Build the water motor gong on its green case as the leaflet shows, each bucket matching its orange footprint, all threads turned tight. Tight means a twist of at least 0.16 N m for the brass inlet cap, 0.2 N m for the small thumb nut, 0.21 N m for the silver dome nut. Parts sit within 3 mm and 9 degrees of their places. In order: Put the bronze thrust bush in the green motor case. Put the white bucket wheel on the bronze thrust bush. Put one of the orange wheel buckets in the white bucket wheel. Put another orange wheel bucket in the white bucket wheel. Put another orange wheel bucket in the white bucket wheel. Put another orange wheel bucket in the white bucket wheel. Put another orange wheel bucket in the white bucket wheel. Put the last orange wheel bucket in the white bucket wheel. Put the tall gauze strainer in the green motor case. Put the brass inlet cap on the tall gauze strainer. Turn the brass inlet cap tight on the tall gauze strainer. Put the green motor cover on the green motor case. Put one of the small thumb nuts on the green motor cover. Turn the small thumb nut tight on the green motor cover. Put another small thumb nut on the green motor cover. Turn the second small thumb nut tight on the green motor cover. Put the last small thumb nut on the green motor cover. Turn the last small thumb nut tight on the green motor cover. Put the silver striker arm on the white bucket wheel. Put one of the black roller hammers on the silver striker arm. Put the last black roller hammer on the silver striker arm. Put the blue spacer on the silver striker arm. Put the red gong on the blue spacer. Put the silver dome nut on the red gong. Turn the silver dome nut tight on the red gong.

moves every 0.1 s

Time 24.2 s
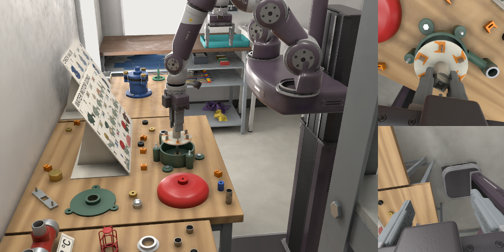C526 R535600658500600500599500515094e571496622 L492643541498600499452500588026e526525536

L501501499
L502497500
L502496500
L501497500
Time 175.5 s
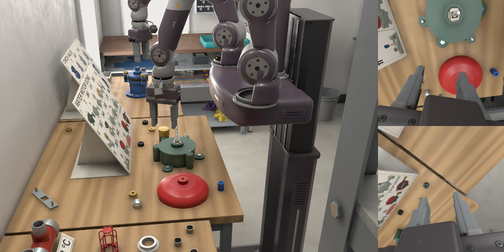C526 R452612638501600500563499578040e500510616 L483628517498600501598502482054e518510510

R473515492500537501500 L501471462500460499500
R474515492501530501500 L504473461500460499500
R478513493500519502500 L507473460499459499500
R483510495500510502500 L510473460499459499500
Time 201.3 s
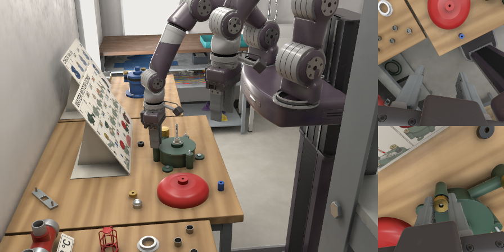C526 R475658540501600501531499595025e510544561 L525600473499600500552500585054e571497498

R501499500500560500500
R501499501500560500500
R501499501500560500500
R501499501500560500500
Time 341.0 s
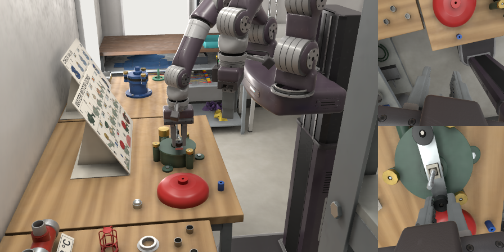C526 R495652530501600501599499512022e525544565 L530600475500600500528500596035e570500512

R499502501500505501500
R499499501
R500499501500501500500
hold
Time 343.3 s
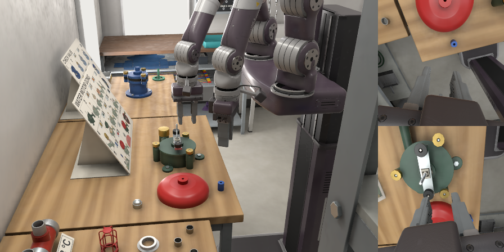C526 R504633538499600500597501523034e533527573 L529629485500600500533499594035e556508505

R536486543501480499500 L499560520499504501500
R532496548501479499500 L499556519499504501500e459539486
R527502550501478499500 L499550517499503501500e464540489
R523507553501478500500e506487522 L500542515500502501500e472536494
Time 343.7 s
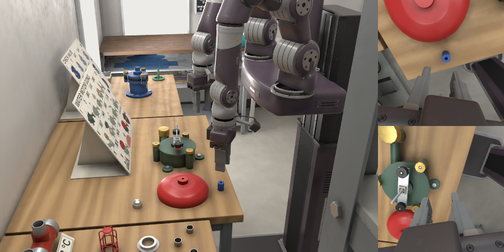C526 R516632558500600500585500552034e541516584 L528652492500600500538500592035e539524498

R518510555501478500500 L500531511e479528497
R513513556501479499500 L501518507e485517498
R507515556501480499500 L500507504e493507499
R502515552501484500500 Le498501500
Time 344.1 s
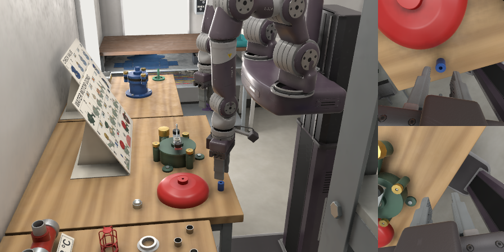C526 R520638581500600500566500575034e539514593 L527659495500600500539500592035e532532497

R499514546501489500500
R497512538501493500500
R496509528
R497505518
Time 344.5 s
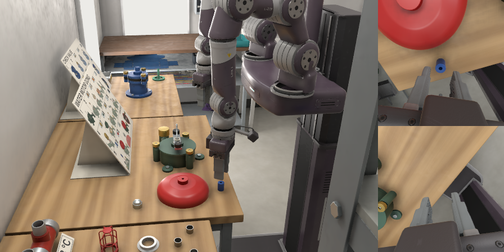C526 R518642594501600500560499580034e533517600 L527659495499600500538500592035e532532497

R499502509
hold
hold
hold
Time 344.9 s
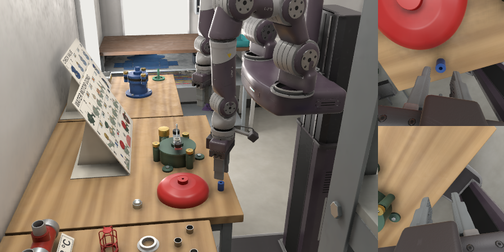C526 R518643595501600501560499580034e532517601 L527659494499600500538500592035e532532497

L501506500
L501513500
L501518500
L501519500
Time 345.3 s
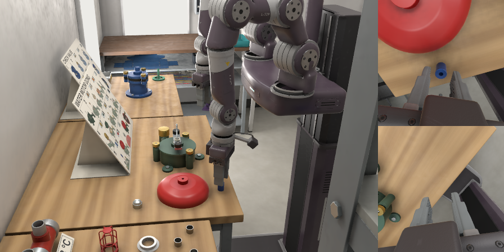C526 R518643595501600501560499580034e532517601 L527665494499600500538500592035e530537496

L501516501499501500500
L501511501
L501505501
hold
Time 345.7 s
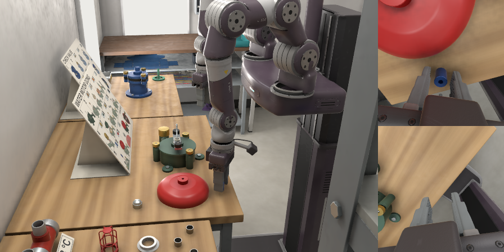C526 R518643595501600501560499580034e532517601 L527670494500600500539501592035e528543495

hold
hold
L501499500500500500466
hold
hold
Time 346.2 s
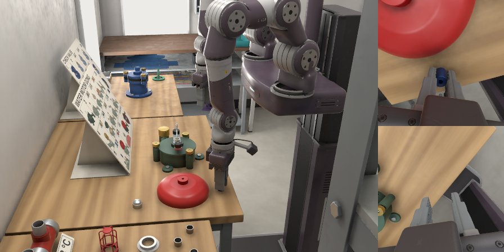C526 R518643595501600501560499580034e532517601 L527670494500600500539501592018e528543495

hold
L500494503
L497484506
L492474512500503500500
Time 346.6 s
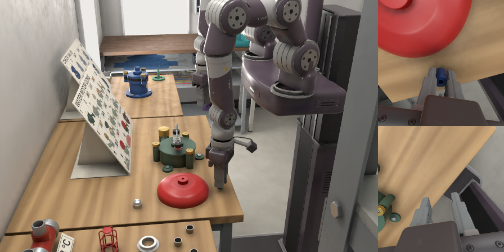C526 R518643595501600501560499580034e532517601 L527667495500600499539501592018e529540497

Re501500500 L486467520500507500500e502469524
L481463527501511500500
L477462532501515500500
L475463534500518500500
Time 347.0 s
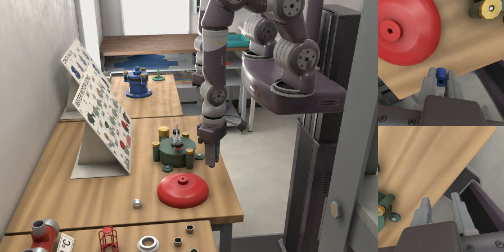C526 R518643595501600501560499580034e532517601 L519652506499600500553501585018e530526509

L473464537500519500500
L473467538500519500500
L472468540501519500500
L471471540501518500500
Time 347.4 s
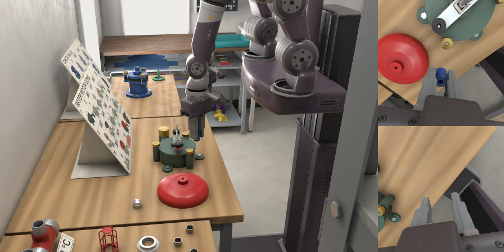C526 R518643595501600501560499580034e532517601 L507638521499600499574502567018e535517523

L471475540501517500500
L473481537501514500500
L476488533501509500500
L482497526501505500500
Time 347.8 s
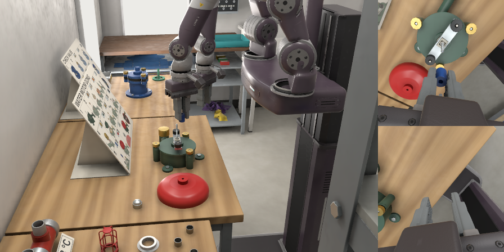C526 R518643596501600501560499580034e532517601 L495629537500600499586501551018e535515531

L489507516
L495509508500501501500
hold
L500500500
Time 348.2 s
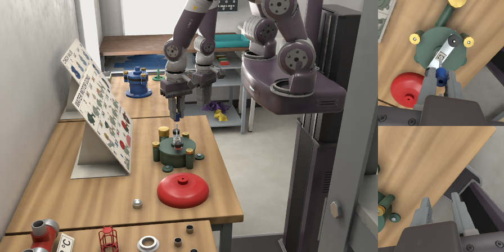C526 R518643596501600501560499580034e532517601 L492632541499600499587501550018e532518534

hold
hold
hold
Re505501502 L501505500e500506500
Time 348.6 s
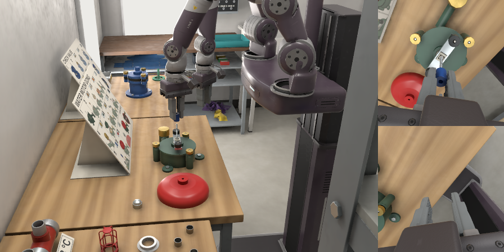C526 R518643596501600501560499580034e532517601 L492632541499600499587501550018e532518534

L501511499
L501514499
L501516500
L501524500
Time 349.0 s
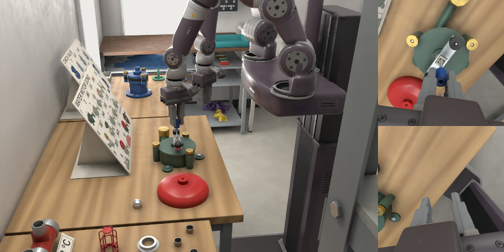C526 R518643596500600501560499580034e533518602 L492640541499600499587501550018e529523534

L501527500
L501523500
L502516500
L501507500
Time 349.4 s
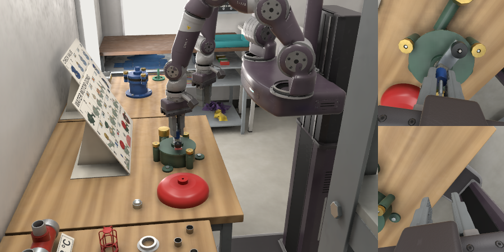C526 R518643596501600501560499580034e533518602 L492649541499600499587501549018e524529536

L501502500
hold
hold
L501500500500500500532
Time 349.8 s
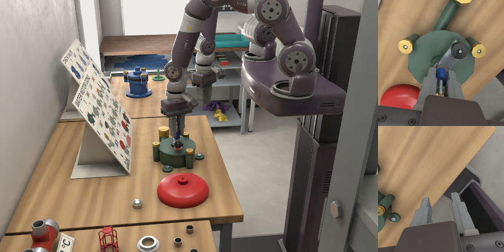C526 R518643596501600501560499580034e533518602 L492649541499600499587501549020e524530536

hold
hold
hold
L501496500
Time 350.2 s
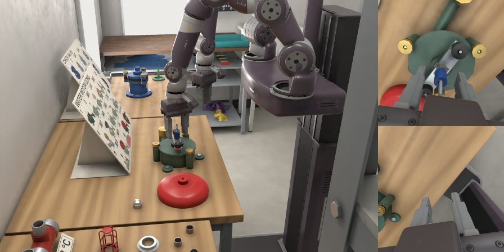C526 R518643596501600501560499580034e533518602 L492649541499600499587501549050e524530536

L501486499
L501474498500499500500
L502463492500497500500
L503458484500494499500
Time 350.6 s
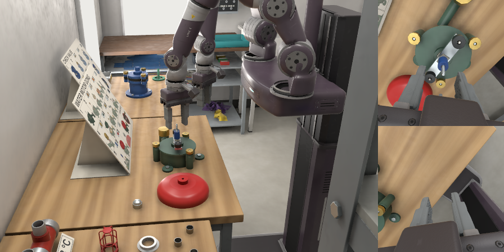C526 R518643596501600501560499580034e533518602 L492637539499600499585501552050e529523534

L505469470500490499500
L505485457500486500500
L506504448500483500500
L507517444500482500500
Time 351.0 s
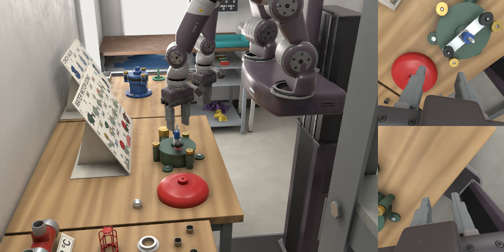C526 R518643596501600501560499580034e533518602 L494633520499600500572501569050e534517524

L508526443500481499500
L508530446500482500500
L507531453499485500500
L507529460499489500500
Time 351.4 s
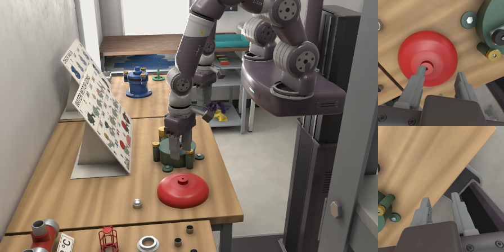C526 R518643595501600501560499580034e533518602 L497646498500600501554499584050e529525509

L505523470499494500500
L504516479
L503508490
L501502497
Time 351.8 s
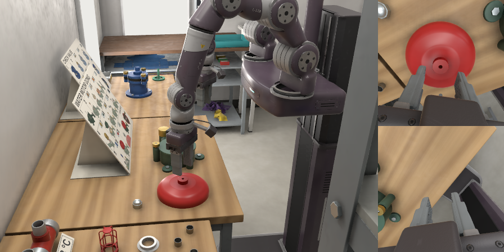C526 R518643595501600501560499580034e533518602 L498652491500600501551499586050e526531502

hold
hold
L501506501499500501500
L501513500
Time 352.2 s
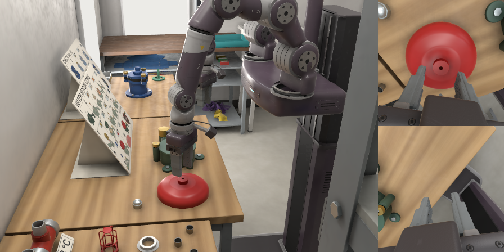C526 R518643595501600501560499580034e533518602 L498654491499600500551501586050e526532502

L502518500
L501519500
L501516501
L501511501
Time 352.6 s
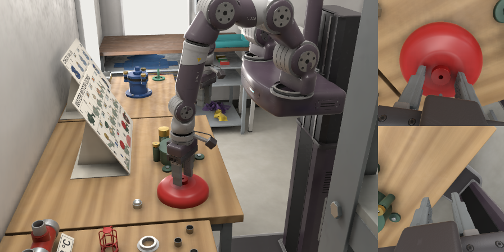C526 R518643595501600501560499580034e533518602 L498661491499600500551501586050e522539500

L501505501
hold
hold
L501499500
L501499500500499500460
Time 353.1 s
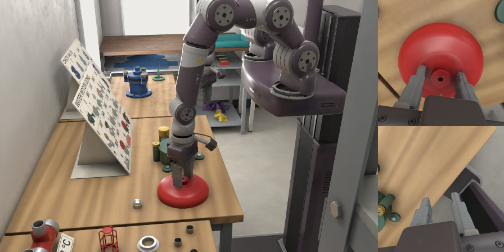C526 R518643595501600501560499580034e533518602 L498662491499600500551501586050e522540500

L501499500500499500460
L501499501500500500460
hold
L501497501
L501488501
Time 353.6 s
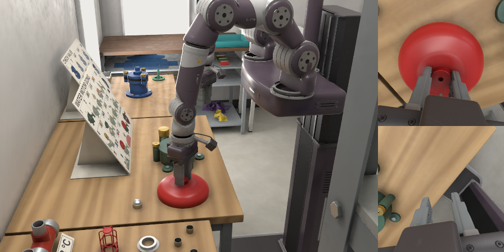C526 R518643595501600501560499580034e533518602 L498662491499600500550501586032e522540500

L500476503500501500500
L499463508500504500500
L500454514500507500500
L499450521500510500500
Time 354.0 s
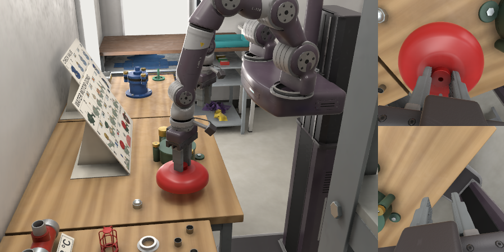C526 R518643595501600501560499580034e533517602 L498648493499600500555501583032e528529504

L497451529500513500500
L496455536500515500500
L496460541500515500500
L495465546501515500500
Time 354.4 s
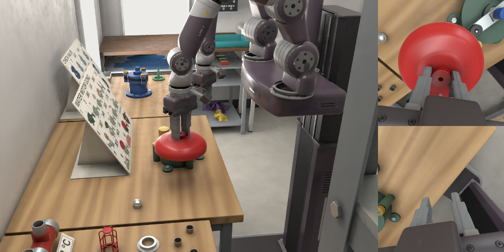C526 R518643595501600501560499580034e533518602 L496630508499600499571502571032e537516516

L494470550501515500500
L495478552501514500500
L495485552501512500500
L495495548501510500500
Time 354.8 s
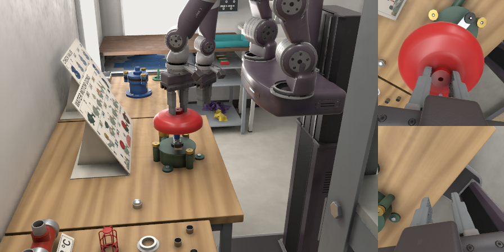C526 R518643595501600501560499580034e533518602 L494620529499600499584501555032e541512527

L495505540501506500500
L497511526501503500500
L499513513
L501509505
